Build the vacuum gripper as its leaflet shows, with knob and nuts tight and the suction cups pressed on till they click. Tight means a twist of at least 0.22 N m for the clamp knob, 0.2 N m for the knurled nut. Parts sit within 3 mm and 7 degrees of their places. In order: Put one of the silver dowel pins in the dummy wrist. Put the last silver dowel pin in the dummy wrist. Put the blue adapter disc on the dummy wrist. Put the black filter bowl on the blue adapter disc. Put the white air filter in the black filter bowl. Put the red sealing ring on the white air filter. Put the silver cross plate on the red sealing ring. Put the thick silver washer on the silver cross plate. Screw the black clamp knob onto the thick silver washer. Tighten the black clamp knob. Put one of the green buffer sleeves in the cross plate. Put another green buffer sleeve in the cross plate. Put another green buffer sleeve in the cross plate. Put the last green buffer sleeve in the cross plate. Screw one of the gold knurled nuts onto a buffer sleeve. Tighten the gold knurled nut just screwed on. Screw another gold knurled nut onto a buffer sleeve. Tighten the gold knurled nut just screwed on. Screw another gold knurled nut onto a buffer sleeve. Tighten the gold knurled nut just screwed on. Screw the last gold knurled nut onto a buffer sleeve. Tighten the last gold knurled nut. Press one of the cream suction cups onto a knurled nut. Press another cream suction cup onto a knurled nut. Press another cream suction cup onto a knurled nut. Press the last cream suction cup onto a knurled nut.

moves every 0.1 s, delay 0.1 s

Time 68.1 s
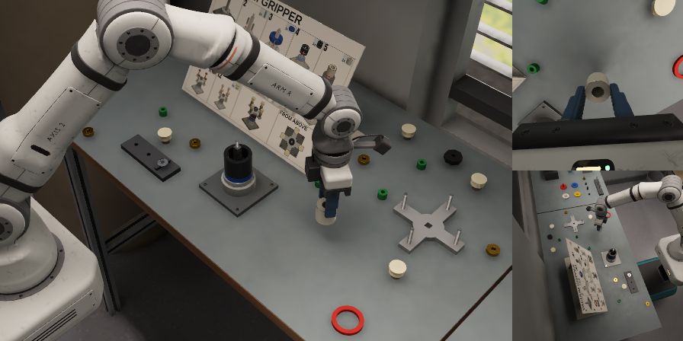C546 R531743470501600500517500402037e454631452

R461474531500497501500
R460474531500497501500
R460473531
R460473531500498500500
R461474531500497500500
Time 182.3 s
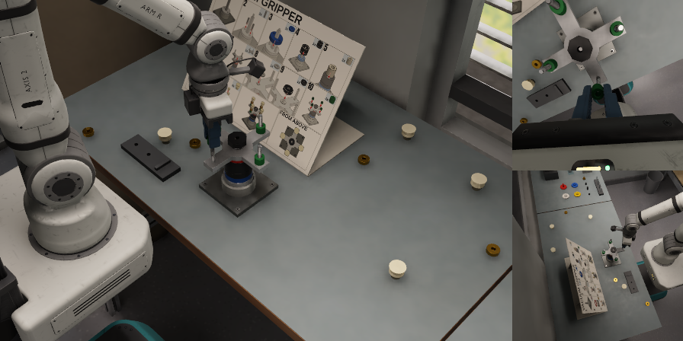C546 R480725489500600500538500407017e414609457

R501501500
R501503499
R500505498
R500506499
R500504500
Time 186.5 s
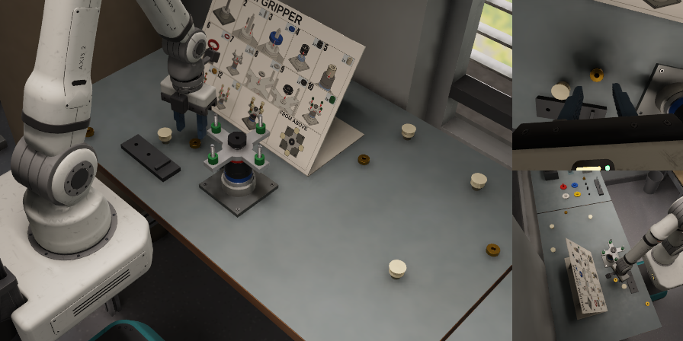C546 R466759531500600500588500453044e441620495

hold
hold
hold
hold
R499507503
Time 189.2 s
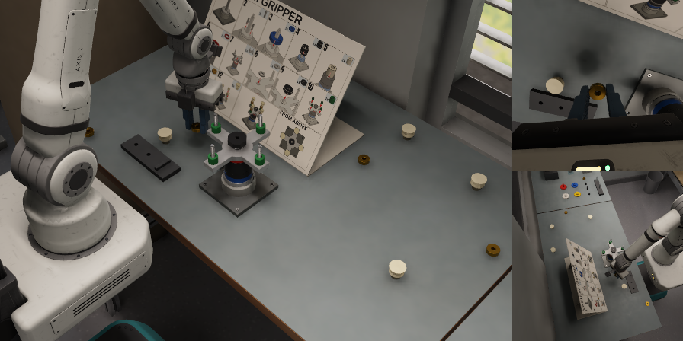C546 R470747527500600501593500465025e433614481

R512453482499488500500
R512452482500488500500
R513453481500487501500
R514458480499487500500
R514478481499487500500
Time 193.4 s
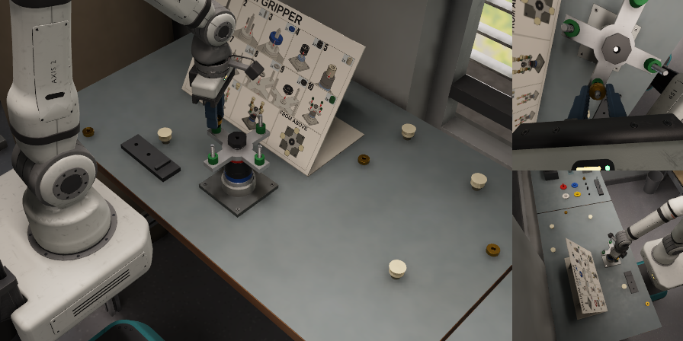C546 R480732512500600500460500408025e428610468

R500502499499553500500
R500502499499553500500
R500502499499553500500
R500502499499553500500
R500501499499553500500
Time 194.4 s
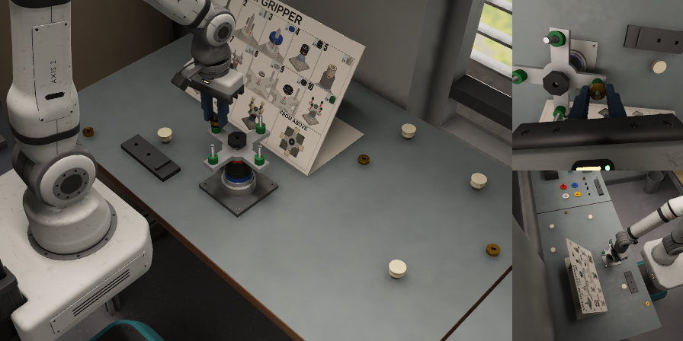C546 R480732512500600500419500559025e428610468

hold
R500502499499500500510
R500502499499500500508
hold
hold
R500500500
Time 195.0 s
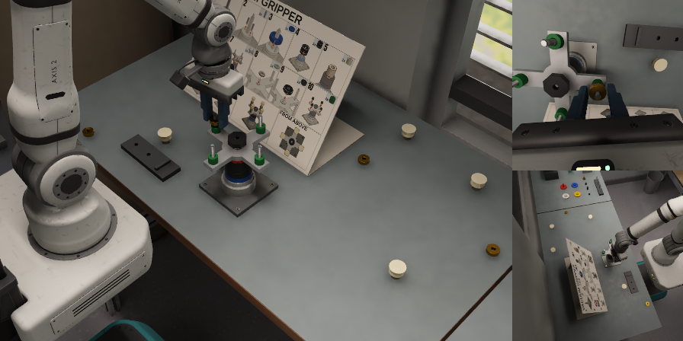C546 R480732512500600500419500559033e428611468

hold
R500499500501488500500
R500499500501466500500
R500500500500450500500
R500500500500444500500
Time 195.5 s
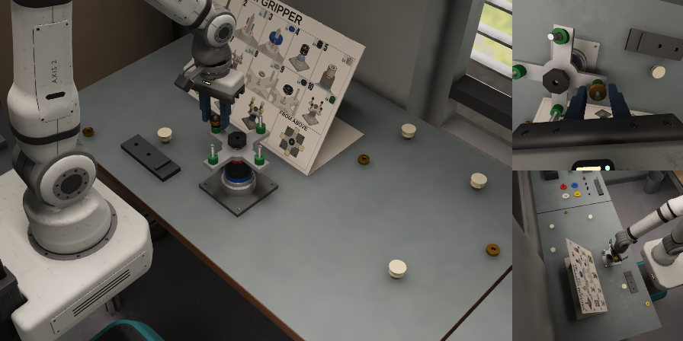C546 R480732511500600500405500532033e428610468

R500500500500443501500
R500499500501443501500
R500500500501443500500
R500500500501443500500
R499500500500443500500
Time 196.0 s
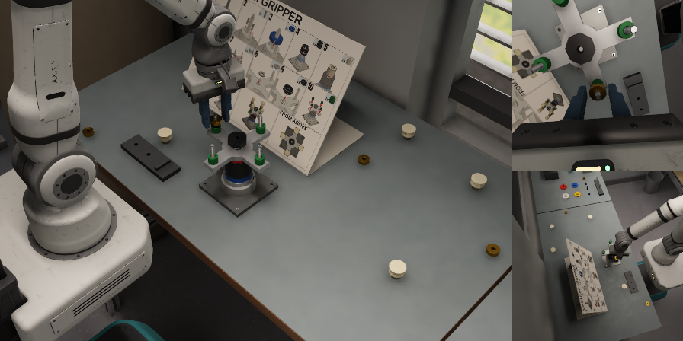C546 R480732512500600500424500435033e428610468

R500499500500443500500
R500500500500443501500
R500500499500443501500
R500500500501443501500
R500499500501443500500
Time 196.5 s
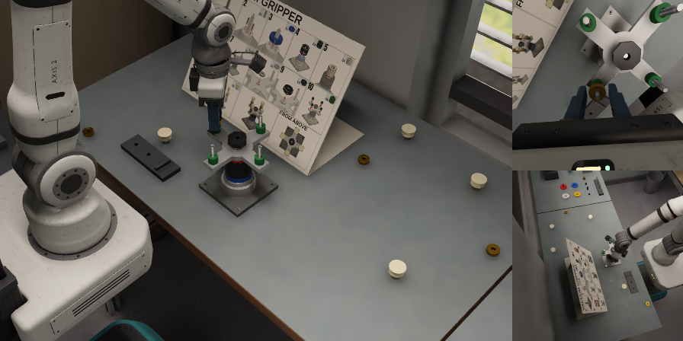C546 R480732511500600500516500401033e428610468

R500499500501443500500
R500500500500443500500
R500500500500443500500
R500500500500442500500
R500500500500443500500
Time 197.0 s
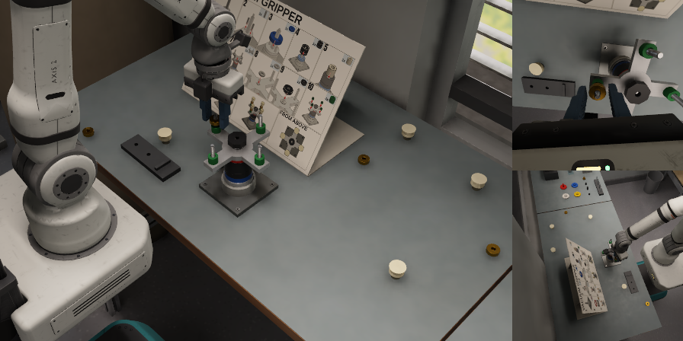C546 R480732512500600500588500453033e428610468

R500500500500443500500
R500499500501443501500
R500499499501443501500
R500500499501443500500
R500500500500443500500
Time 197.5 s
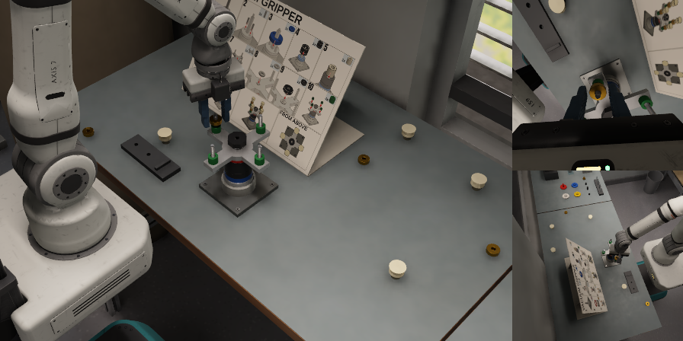C546 R480732511500600500580500560033e428610468

R500500500500443500500
R500500500501443500500
R500500500501443500500
R500499500500443500500
R500499500500455500500
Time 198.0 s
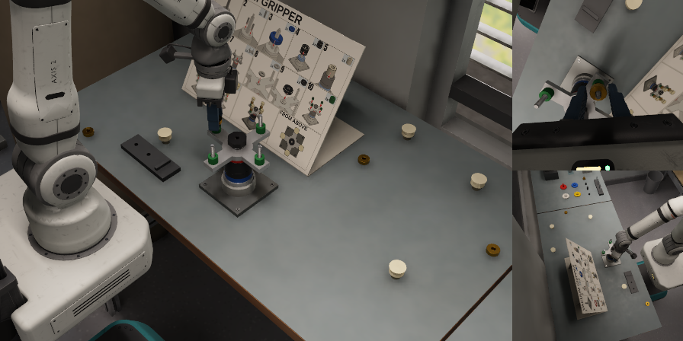C546 R480732511500600500490500599033e427610468

R500500500500477500500
hold
hold
R500500500500500500480
hold
hold
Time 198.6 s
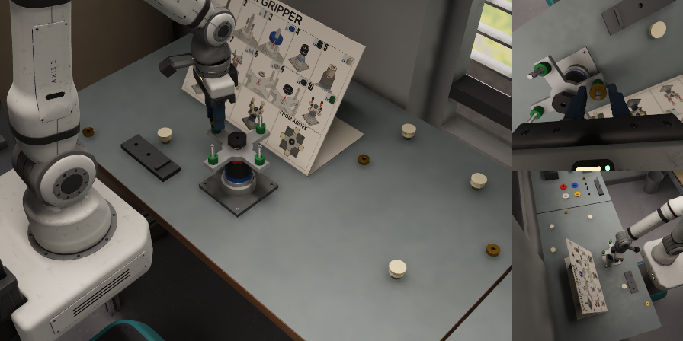C546 R480732511500600500460500592033e427610468

hold
hold
hold
R500500499500512500500
R500500499500534500500
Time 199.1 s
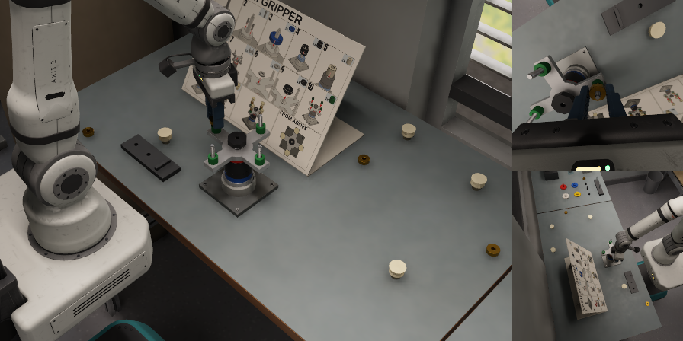C546 R480732512500600500460500592025e427610468

R500500499500551500500
R500500499500557500500
R500500499499558500500
R500500499499558500500
R500500499499558500500
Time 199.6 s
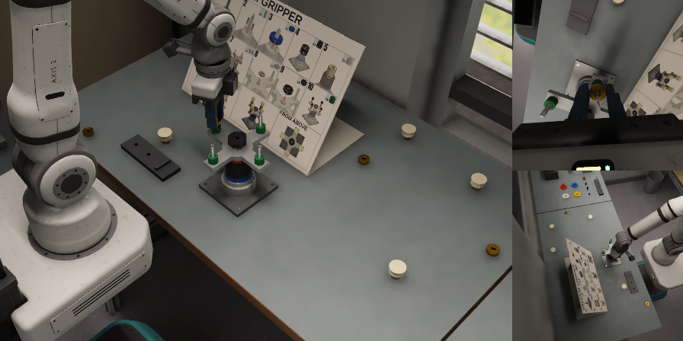C546 R480732512500600500549500587025e428610468

R500500499499558500500
R500500498499557500500
R500500498499557500500
R500500498499558500500
R500500498499558500500
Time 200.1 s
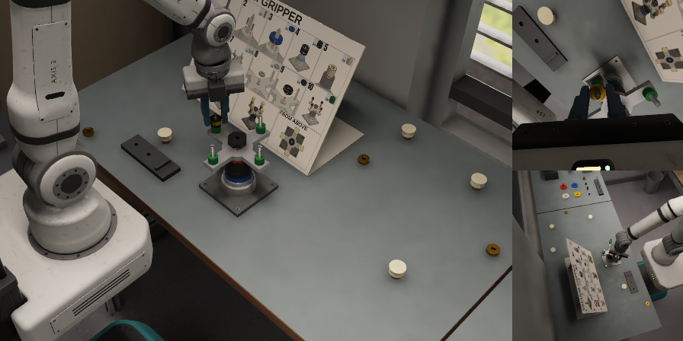C546 R480732512500600501599500513025e427610468

R499500498498557500500
R499500498498557500500
R499500498499558500500
R499500499499558500500
R499500499499557500500
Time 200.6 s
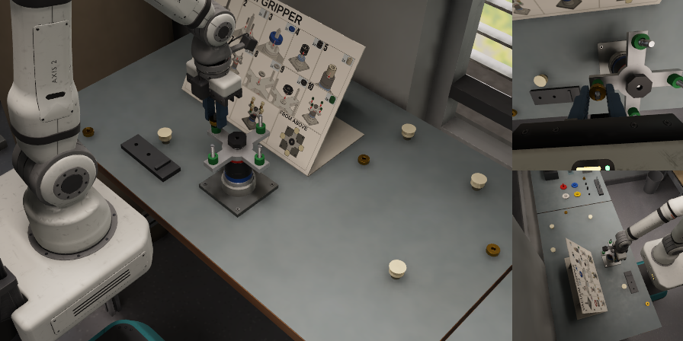C546 R480732512501600500554500416025e428610468

R499500499499557500500
R499500499499557500500
R499500499499558500500
R499500499499558500500
R499500499499557500500
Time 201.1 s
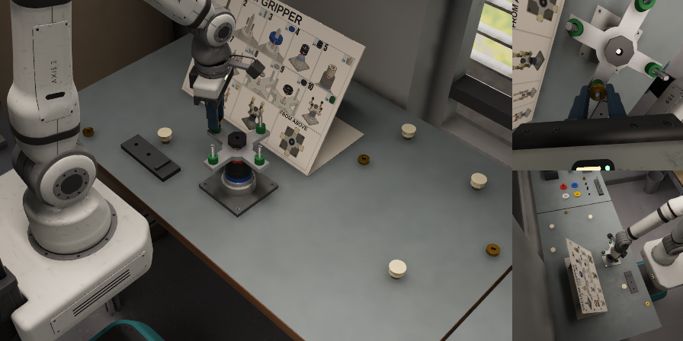C546 R480732512501600500455501410025e428610468

R499500499499557500500
R499500500499557500500
R499500500499557500500
R499500500500557500500
R499500500500557500500
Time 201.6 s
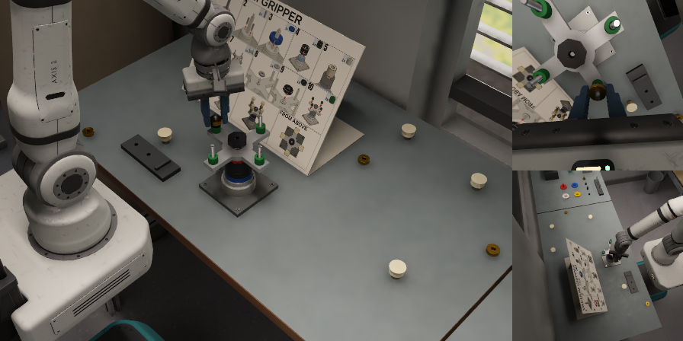C546 R480732511501600500400501492025e428610468

R500500500500557500500
R500500500500545500500
R500499500500523500500
hold
R500499500500501500500
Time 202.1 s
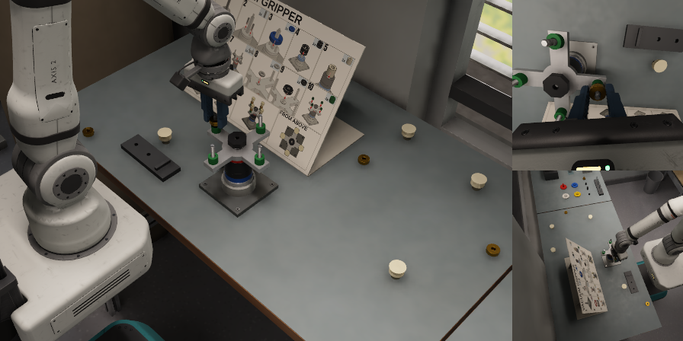C546 R480732511500600500419500559025e428610468

hold
hold
R500499500500500500510
R500499500500500500508
hold
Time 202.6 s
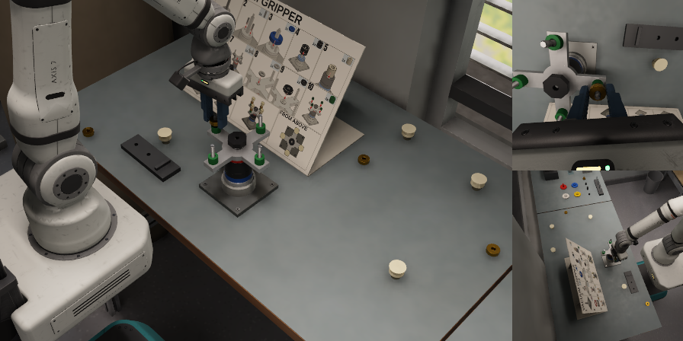C546 R480732512500600500420500560035e427610468

hold
R500500500500487500500
R500500500500466500500
R500500500500450500500
R500500500500444501500
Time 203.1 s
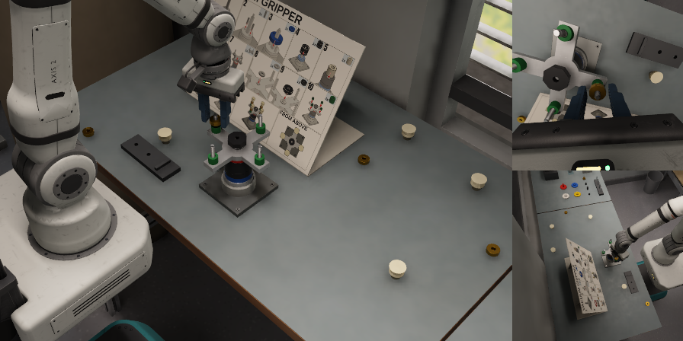C546 R480732512500600500405500532033e427610468

R500500500500443501500
R500500500501443500500
R500500499501443500500
R500500499500443500500
R500500500500442501500
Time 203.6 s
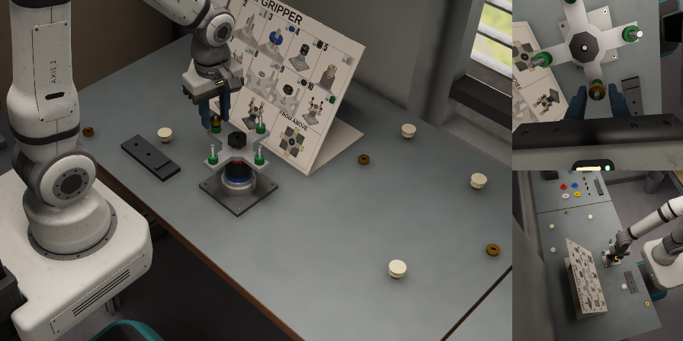C546 R480732511500600500431500428033e427610468

R500500501500442501500
R500500500501443501500
R500500500501443500500
R500500499501443500500
R500500500500443500500
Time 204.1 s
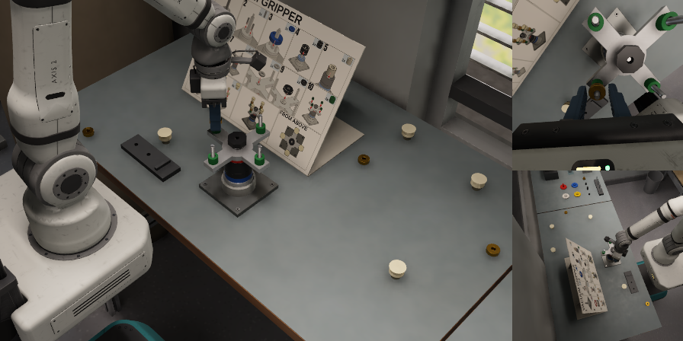C546 R480732511500600500526500404033e428610468

R500500500500443500500
R500500500500443500500
R500499500500443500500
R500499500500443501500
R500500500500443501500
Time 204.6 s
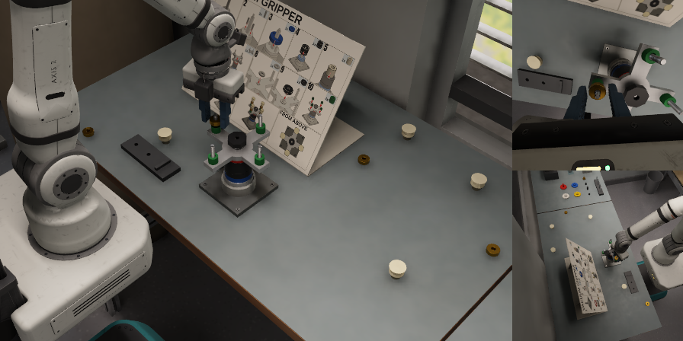C546 R480732511500600500593500463033e428610468

R500500500501443500500
R500500500501443500500
R500500500501443500500
R500500500500443500500
R500500499500443500500
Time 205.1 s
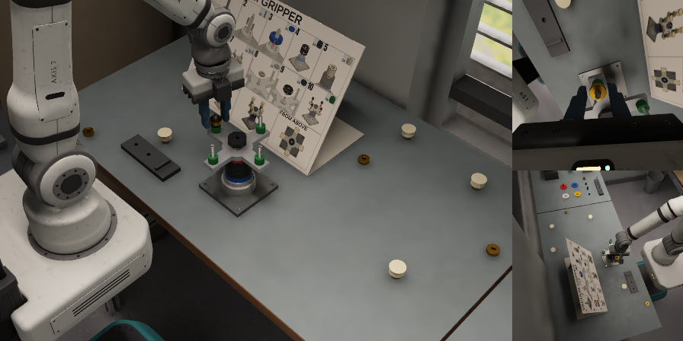C546 R480732511500600500573500568033e428610468

R499499499500443500500
R500500500501443501500
R500500500501443501500
R500500500501443500500
R500499500500455500500
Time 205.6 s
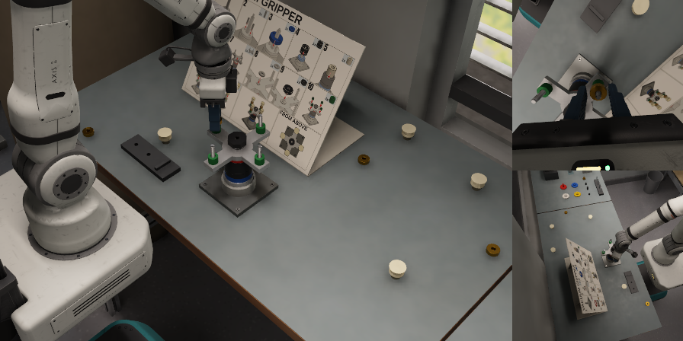C546 R480732511500600500490500599033e428610468

R500500500500477500500
hold
R500500500
R500499500500500500480
hold
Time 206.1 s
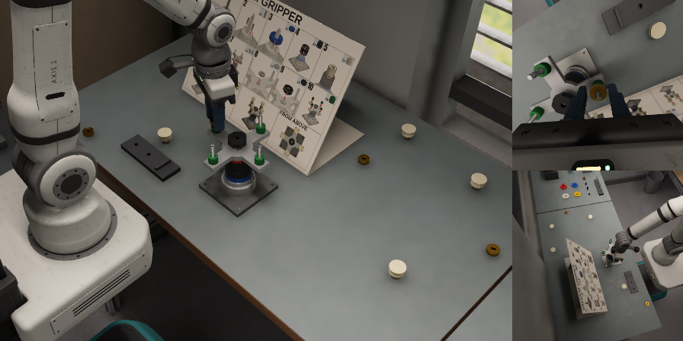C546 R480732511500600500460500592033e428610468

R500500500
hold
hold
hold
R500500499500513500500
R500500499500534500500
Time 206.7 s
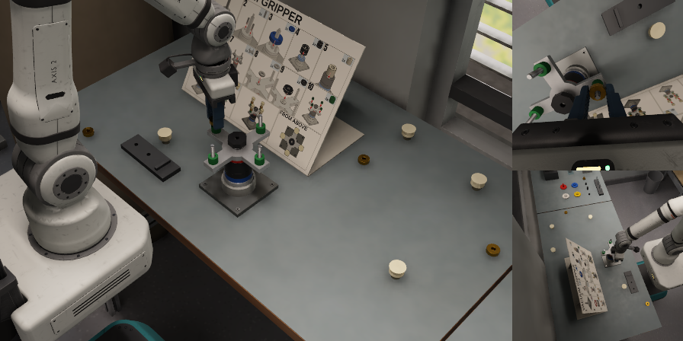C546 R480732512500600500461500592025e428610468

R500500499499551500500
R500500499499557500500
R500500499499558499500
R500500499499557500500
R500500499499557500500
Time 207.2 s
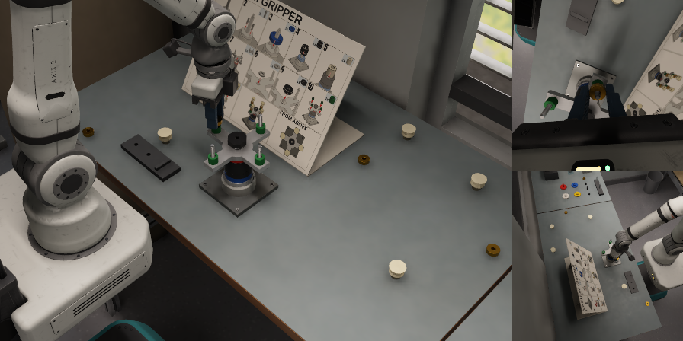C546 R480732512500600501540499592025e428610468

R500500499499558500500
R500500498499558500500
R500500498499558500500
R500500498499557500500
R499500498499557500500
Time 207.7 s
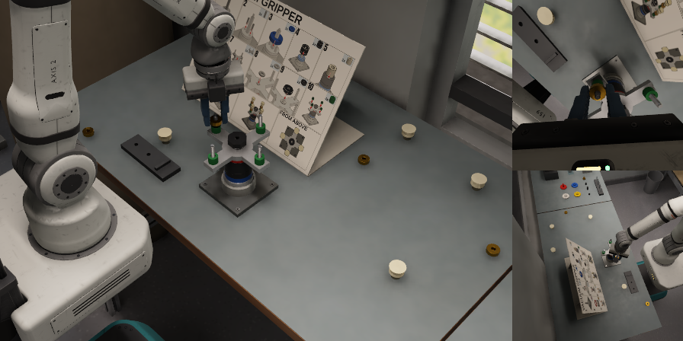C546 R480732512501600501600499503025e427610468

R499500498499558501500
R499500498499558501500
R499500498499557501500
R499500498499557500500
R499500499499558500500
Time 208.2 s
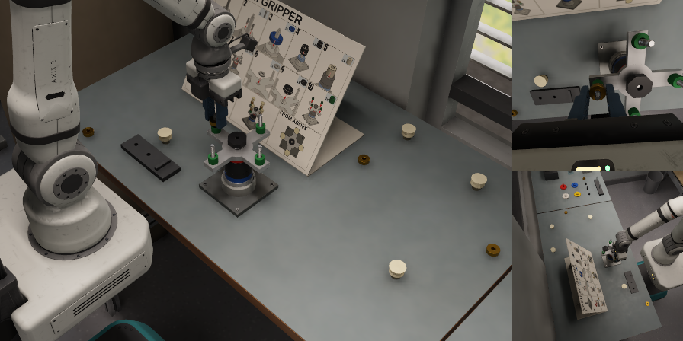C546 R480732512500600501554500416025e427610468

R499500499499558501500
R499500499499558501500
R499500499499557500500
R499500499499557500500
R499500499499557500500
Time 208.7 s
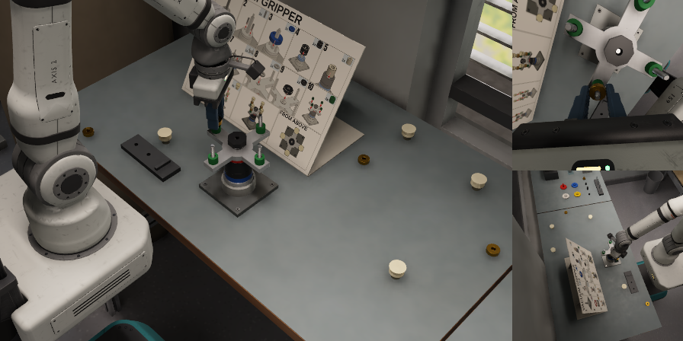C546 R480732512500600501465501406025e428610468

R499500499499557500500
R499500499499557501500
R499500499499557501500
R499500500499557500500
R499500500499557500500
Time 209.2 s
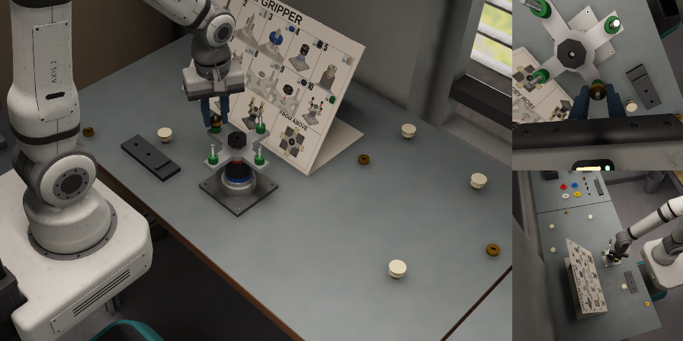C546 R480732511500600500400500492024e428610468

R499500500500557500500
R500500500500545500500
R500500500500523500500
R500500499500507500500
hold
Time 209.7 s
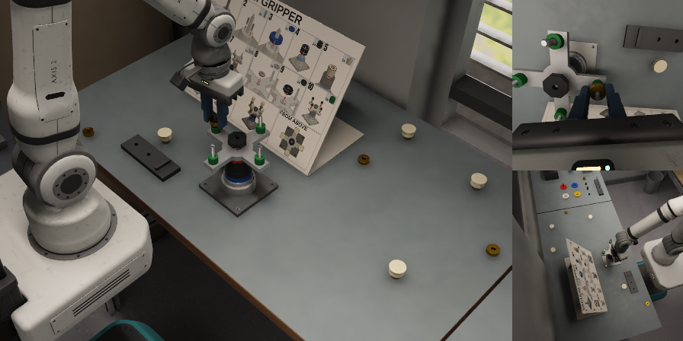C546 R480732511500600500419500559024e428610468

hold
R500500499500500500510
R500500499500500500509
R500500500
hold
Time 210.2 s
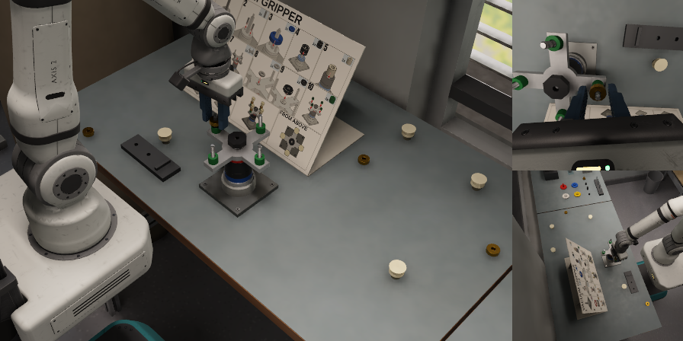C546 R480732511500600500420500560034e428610468

R500500500500487500500
R500500500500465500500
R500500500500449500500
R500500500500444500500
R500500500500443501500
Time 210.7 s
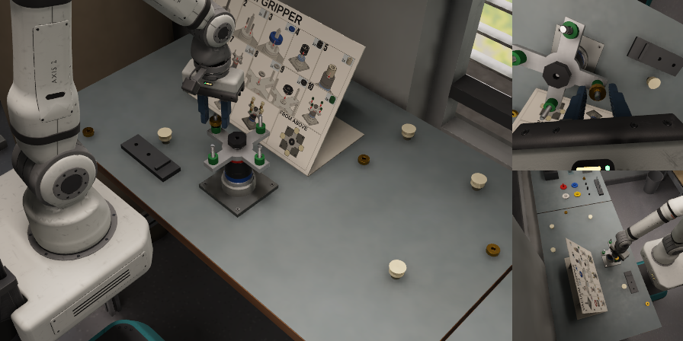C546 R480732511500600500401500512033e428610468

R500499500501443501500
R500499500501443501500
R500500500501443500500
R500500500500443500500
R500500500500443500500
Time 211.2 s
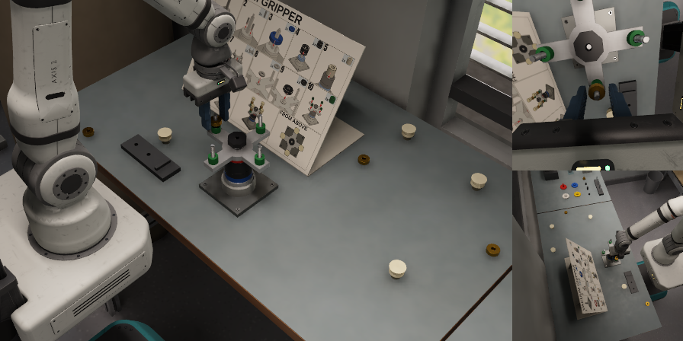C546 R480732511500600500431500428033e428610468

R500500500500443500500
R500500500501443501500
R500500500501443501500
R500500500500443500500
R500500500500443500500
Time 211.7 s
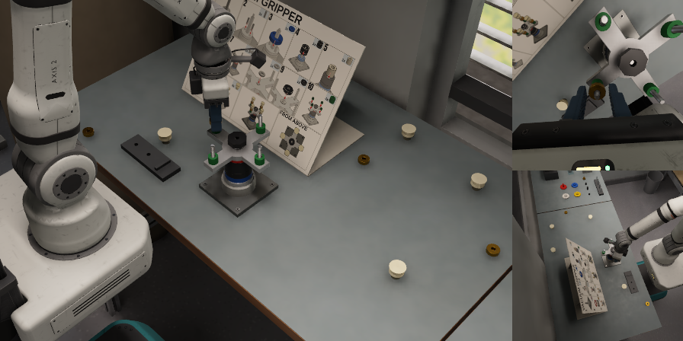C546 R480732511500600500526500403033e428610468

R500499500500443500500
R500500499501443501500
R500500499501443501500
R500500500500443500500
R500500501500443500500
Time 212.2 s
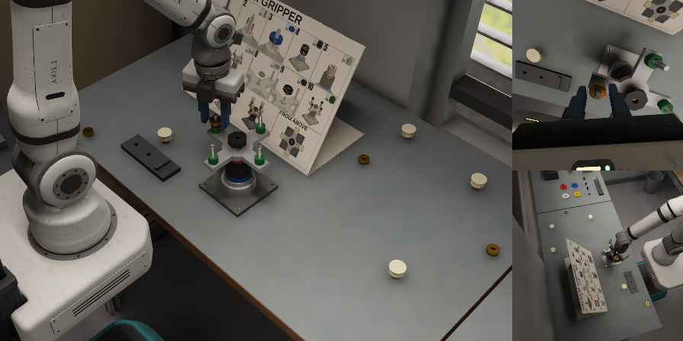C546 R480732511500600500598500482033e428610468

R500500500501443500500
R500500500501443500500
R500499500501443500500
R500499500500443500500
R500500500500443500500
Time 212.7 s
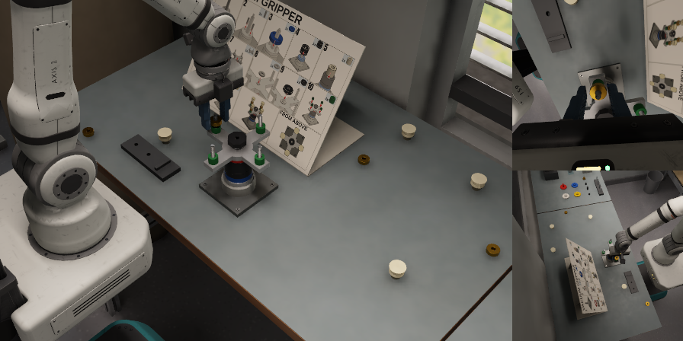C546 R480732511500600500566500575033e428610468

R500500500500443500500
R500500500501443501500
R500500500501443501500
R500500499501455500500
R500500500500477500500
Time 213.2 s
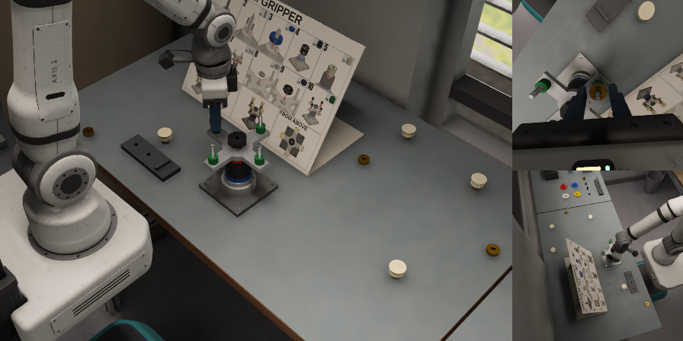C546 R480732511500600500471500596033e428610468

R500500500500493500500
R500500500
R500499500500500500480
hold
R500500500
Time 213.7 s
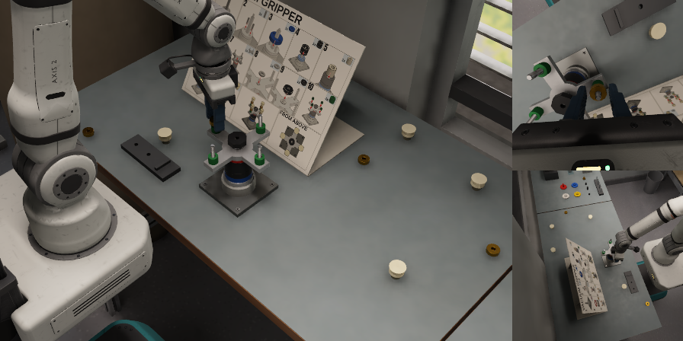C546 R480732511500600500459500591033e428610468

hold
hold
hold
R500500499500513500500
R500500499500535499500
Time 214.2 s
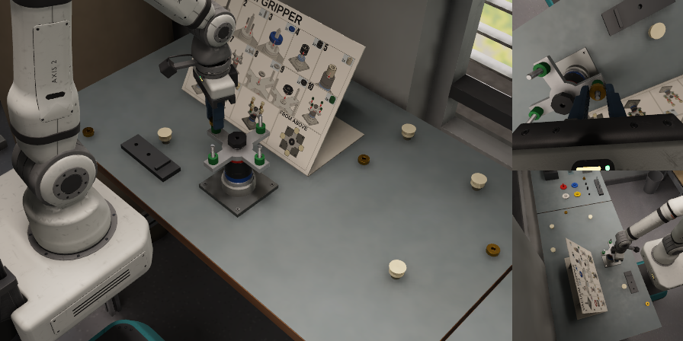C546 R480732512500600500461500592024e428610468

R500500499499551499500
R500500499499556500500
R500500499499557500500
R500500499499558500500
R500500499499558500500
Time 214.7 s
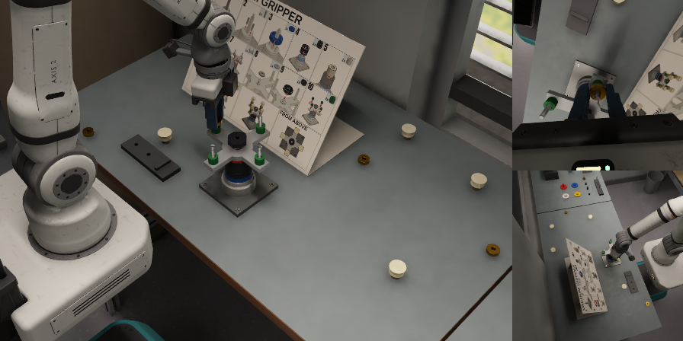C546 R480732512500600501549499587024e428610468

R500500498499558500500
R500500498499558500500
R500500498499557500500
R500500498499557500500
R499500498499557501500
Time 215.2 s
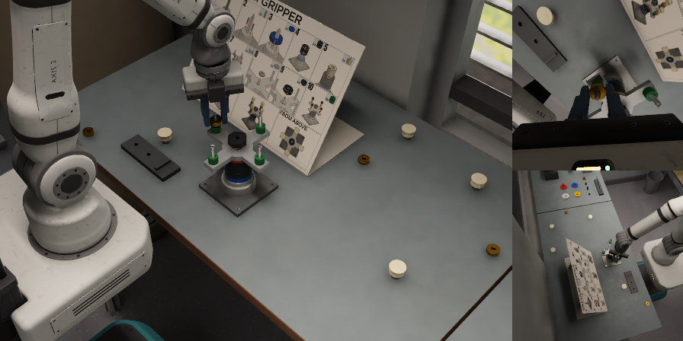C546 R480732512501600501600499503024e428610468

R499500498499558501500
R499500498499558501500
R499500498499558500500
R499500498499557500500
R499500498499557500500
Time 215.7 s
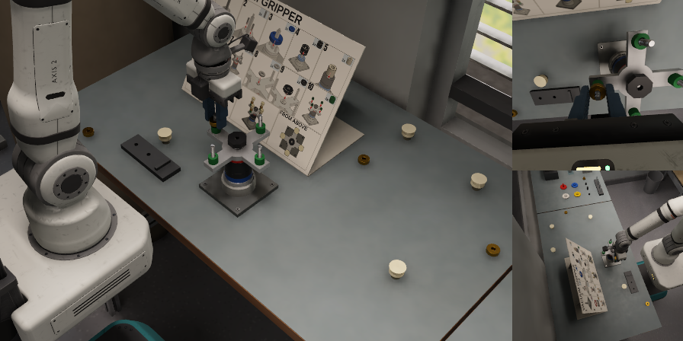C546 R480732512501600501562500422024e428610468

R499500499499558501500
R499500499499558501500
R499500499499557500500
R499500499499557500500
R499500499499557500500
